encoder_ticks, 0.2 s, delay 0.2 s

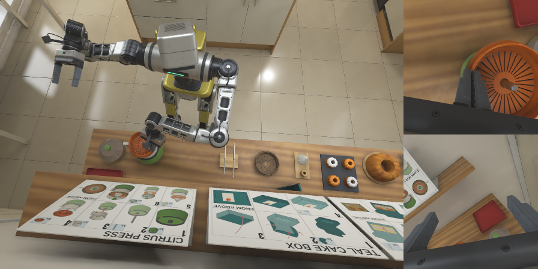R joints -11 67 82 140 -92 92 47, 308 -385 488, 94 2 -33, -9 -94 -32, 110. L joints 77 9 -85 104 -126 91 78, 420 -62 170, 40 -11 -91, -26 -97 0, 3. Torso joints 447. Base. Camera 627 251 1222, -31 -8 -95, -24 97 0
1928,2810,2976,3644,1006,3093,2581,110,2923,2149,1079,3234,619,3081,2936,3,447,0,0,2048

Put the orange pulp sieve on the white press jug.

1928,2810,2977,3643,1007,3093,2581,110,2921,2149,1077,3234,616,3079,2937,20,447,0,0,2048
